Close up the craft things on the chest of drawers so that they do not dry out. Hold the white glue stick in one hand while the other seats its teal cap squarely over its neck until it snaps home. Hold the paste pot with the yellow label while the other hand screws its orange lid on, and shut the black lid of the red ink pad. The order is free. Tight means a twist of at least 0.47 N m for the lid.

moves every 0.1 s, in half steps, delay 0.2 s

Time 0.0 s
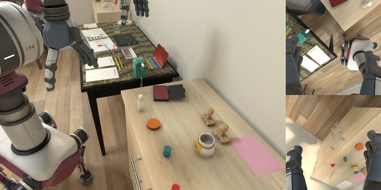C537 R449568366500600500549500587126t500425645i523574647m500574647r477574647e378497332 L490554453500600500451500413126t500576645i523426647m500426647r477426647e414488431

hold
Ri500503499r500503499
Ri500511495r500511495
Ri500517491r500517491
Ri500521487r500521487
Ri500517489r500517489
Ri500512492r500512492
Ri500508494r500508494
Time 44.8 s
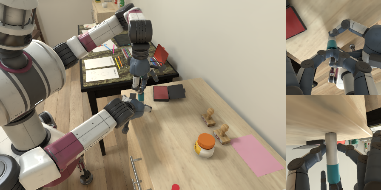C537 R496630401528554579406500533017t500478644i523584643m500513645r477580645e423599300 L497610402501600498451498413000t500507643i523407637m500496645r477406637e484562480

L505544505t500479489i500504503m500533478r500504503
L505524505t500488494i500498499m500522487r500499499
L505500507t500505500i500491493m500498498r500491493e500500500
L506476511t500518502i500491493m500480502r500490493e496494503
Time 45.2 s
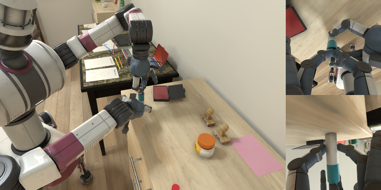C537 R496630401528554579406500533017t500478644i523584643m500513645r477580645e423599300 L498610402500600498451499413000t500507643i523413641m500497645r477412641e484562480

L505454515502502498500t500518502i500487490m500479502r500489492e491488508
L503448518500520498500i500490492
L505460515500542500500r500495496
L506474509500560500500r500495496
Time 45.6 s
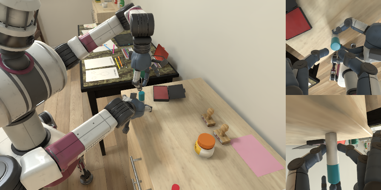C537 R496630401528555579406500533017t500478644i523584643m500513646r477580645e423598300 L498604404500600500449500414023t500521644i523402633m500480646r477403634e483561481

L501484504500572500500
L500490500502576500500e509510492
L502494500502574500500
L502496500500560502500r500498498
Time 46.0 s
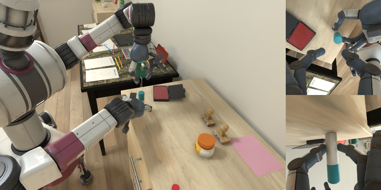C537 R496629401528555579406500533017t500478644i523584643m500513646r477580645e423598300 L499598406500600499416500446033t500526645i523397629m500475647r477399631e482560482

L500496500500544502500
L500500500500524500500
Lr500497497
L500502500
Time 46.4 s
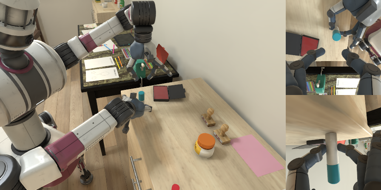C537 R496630401528555579406500533017t500478644i523584643m500513646r477580645e423598300 L499597406500600500401500483034t500527645i523397629m500475647r477400631e484561481

hold
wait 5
Lt500497501i500504504m500500501r500501500
Lt500481502i500522516m500504504r500520514
Lt500460499i500559528m500510507r500551525
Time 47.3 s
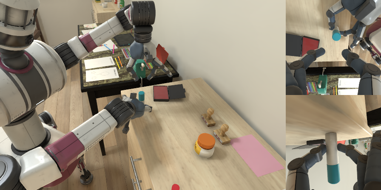C537 R496630401528555579406500533017t500478644i523584643m500513646r477580645e423598300 L499597406500600500401500484034t500527645i523397629m500475647r477400631e484562481

Lt500443488i500579524m500514507r500569522
L500502500t500450484i500572512m500514504r500566512
Li500545502r500542502
Li500522498m500518498r500524498
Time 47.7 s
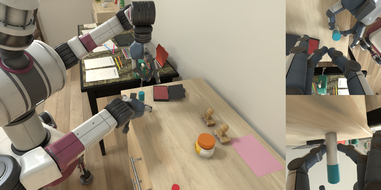C537 R496630401528555579406500533017t500478644i523584643m500513646r477580645e423598300 L499597406500600500401500484000t500490646i523457657m500479656r477454657e484562481

Lt500489492i500510498m500514498r500511498
Lt500493494i500510492m500525490r500507492
Lt500507499i500506475m500524474r500503477
Lt500517501i500502460m500516458r500500458
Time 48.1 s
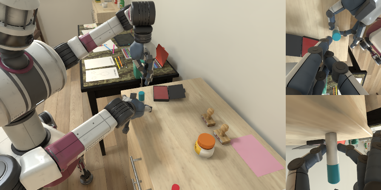C537 R496630401528555579406500533017t500478644i523584643m500513646r477580645e423598300 L499597406500600500401500484000t500482644i523490656m500471657r477493655e484562481

Lt500517500i500491461m500514460r500491460
Lt500519503i500489476m500513468r500490478
Lt500508500m500503486
Lt500505500i500496497m500498497r500495497
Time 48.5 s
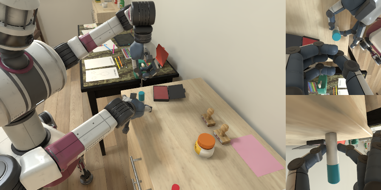C537 R496630401528555579406500533017t500478644i523584643m500513646r477580645e423598300 L499597406500600500401500484000t500495644i523495614m500487621r477496613e484562481

Lt500501500m500500496
Rt500513496i500502499m500482493 L509504502500512500500t500499500m500501496
Rt500501500i500501500m500499500 L520510508500534500500t500499500m500502496
Rt500498500m500501500 L533516514500554500500t500500501e509522504
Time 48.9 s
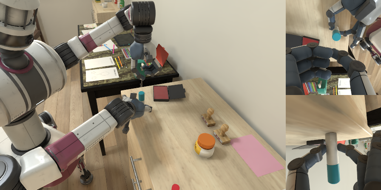C537 R496630401528555579406500533018t500478644i523584643m500513646r477580645e423598300 L499597406500600500401500485000t500501644i523489608m500487612r477489609e484562481

Rt500497500m500502499 L542518516500570500500m500501498e511526504
Rt500496500i500499500m500502499 L546520518500578500500e509526502
Rt500492500i500505497m500511500r500507496 L547520520500580500500t500500501m500501499e509524502
R496490491t500484500i500512492m500520500r500513492 L545520522500582500500e507524505
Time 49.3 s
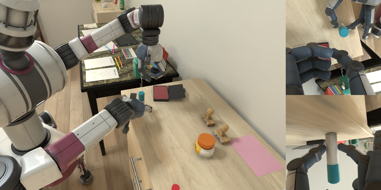C537 R496630401528555579406500533023t500476645i523585643m500516646r477580645e423599300 L507601409499600500404500527000t500501644i523489608m500488609r477489608e485566482

R491478473t500484500i500514490m500520500r500517489 L547524520500582498500e507520503
R486462458t500490500i500510492m500514500r500513491 L548524517500582498500e507522503
R483448452i500508493r500511492 L547520520502580498500
R480436449i500507494r500507494 L545520522500580498500
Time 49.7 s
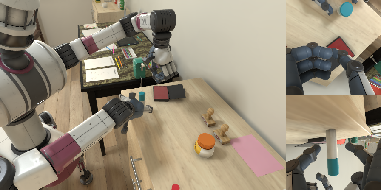C537 R495627397528555579406500533055t500462645i523595636m500534646r477593637e421597298 L517605413499600500436500577000t500501645i523489608m500489608r477489608e487571483

R481428443t500499500 L547522520500582500500
R482430448i500504496 L547522520500582500500
R486444460i500504496r500504496 L547520520500582498500e507520497
R491464475r500504496 L547520520500582498500
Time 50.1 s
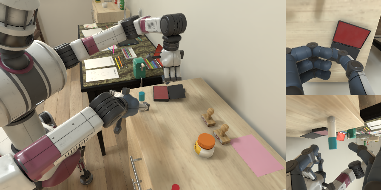C537 R491613386528555579406500534061t500460645i523600632m500538646r477599632e415592290 L527610417499600500490500599000t500500645i523489608m500489608r477489608e488574483

R496486489r500504496 L547522520502580498500
Rr500504496 L547520520502580498500
Rr500504496 L547520520500582500500
Rr500504496 L547522520500582500500e506512489
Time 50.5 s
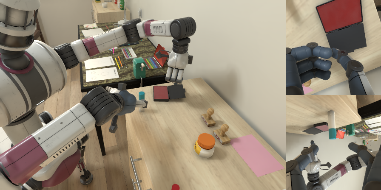C537 R489606381528555579406500533061t500460645i523599632m500538646r477598633e411588287 L537614422500600500547500588000t500500645i523489608m500489608r477489608e489577482

L547522520500582498500e510516486
L547520520500580498500
L547520520500580498500
Rr500504496 L540518517500572498500
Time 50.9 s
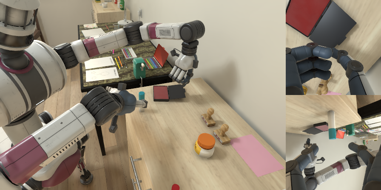C537 R489606382528555579406500533061t500460645i523599632m500538646r477598633e411588287 L547619426500600500589501546000t500500645i523489608m500489608r477489608e490580479

L531514512502556498500
L520510508502536498500
hold
Rr500504496 L502500500500504500500
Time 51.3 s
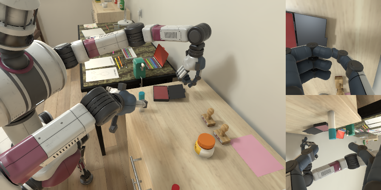C537 R489606382528555579406500533061t500460645i523599632m500538646r477598633e411588287 L555622429500600500600500501000t500500645i523489608m500489608r477489608e492581476

hold
L500500500
hold
L498512500
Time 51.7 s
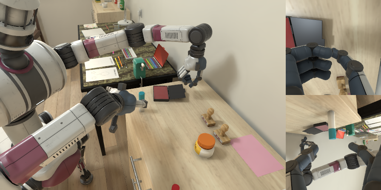C537 R489606381528555579406500533061t500460645i523599632m500538646r477597634e411588287 L555622429500600500600500497000t500500645i523489608m500489608r477489608e492581475

Rr500504496 L498532498e500520510
L498546500e502526512
L498550500
L492536502
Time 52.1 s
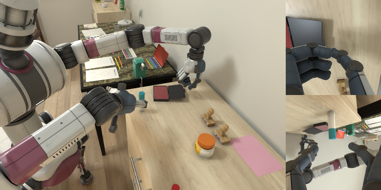C537 R489606382528555579406500533061t500460645i523599632m500538646r477597634e411588287 L555627429500600500600500497000t500500645i523489608m500489608r477489608e492582476

R500498500r500504497 L480516500
L472502501
L472500501
Rr500504496 L476490501
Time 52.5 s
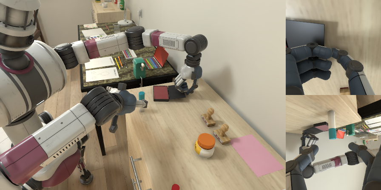C537 R489606381528555579406500533061t500460645i523599632m500538646r477598634e412588287 L552633430500600500600500497000t500500645i523489608m500489608r477489608e492586479

L480472500
Rr500504497 L480456500
Rr500502498 L478452502
Rr500504496 L468456502
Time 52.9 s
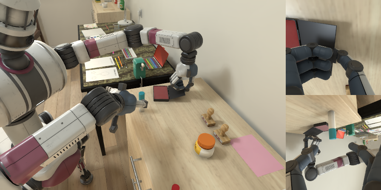C537 R490606381528555579406500533061t500460645i523599632m500538646r477599632e412588287 L547629430500600500600500497000t500501645i523489608m500489608r477489608e490585483

Rr500502498 L453456501e488492523
L439462502e487500529
L429476503
L427496502
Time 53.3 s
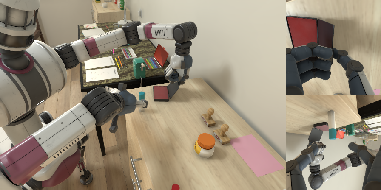C537 R489606381528555579406500533061t500460645i523599632m500538646r477602629e412588287 L539619430501600500600499497000t500501645i523489608m500489608r477489608e488582487

L427514502
L433530503
L445544502
L460548502
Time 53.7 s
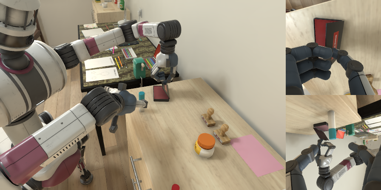C537 R489606381528555579406500533061t500460645i523599632m500538646r477603629e412588287 L523619431501600500600499497000t500501645i523489608m500489608r477489608e484582495

L474542501
L488534500
L496530499
L498524500
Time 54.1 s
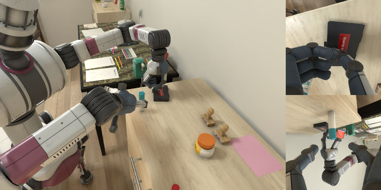C537 R489606382528555579406500533061t500460645i523599632m500538646r477603629e412588287 L516628431500600500600500497000t500501645i523489608m500489608r477489608e481586501

hold
L500508502
L500490500
L498468500
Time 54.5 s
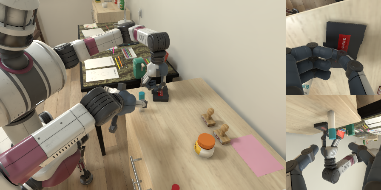C537 R489606381528555579406500533061t500460645i523599632m500538646r477603629e412588287 L516630431501600500600499497000t500498643i523489608m500489608r477489608e481586501

L500448500t500502502
L500438500t500501500
L500432500e505480485
L500436500e506486487
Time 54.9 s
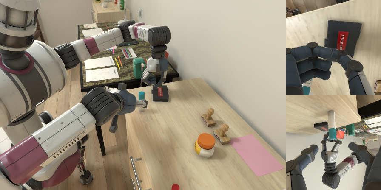C537 R489606382528555579406500533061t500460645i523599632m500538646r477603629e412588287 L515623431500600500600500497000t500500645i523489608m500489608r477489608e481584500

L500450500
L502470500
L500488500
hold
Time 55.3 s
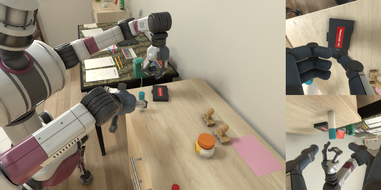C537 R489606381528555579406500533061t500460645i523599632m500538646r477603629e412588287 L516611431500600500600500497000t500500645i523489608m500489608r477489608e482581498

L500500500
hold
hold
hold
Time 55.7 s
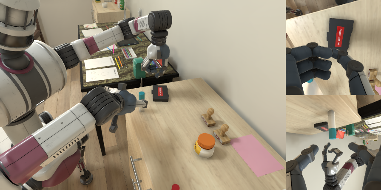C537 R489606381528555579406500533061t500460645i523599632m500538646r477603629e412588287 L516610431500600500600500497000t500500645i523489608m500489608r477489608e482580497

hold
hold
hold
hold
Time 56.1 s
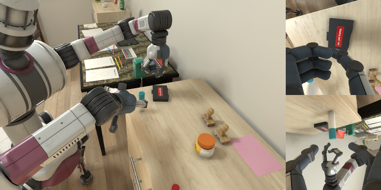C537 R489606381528555579406500533061t500460645i523599632m500538646r477603629e412588287 L516610431500600500600500497000t500500645i523489608m500489608r477489608e482580497

hold
hold
hold
hold
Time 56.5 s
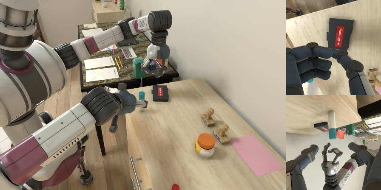C537 R489606381528555579406500533061t500460645i523599632m500538646r477603629e412588287 L516610431500600500600500497000t500500645i523489608m500489608r477489608e482580497

done
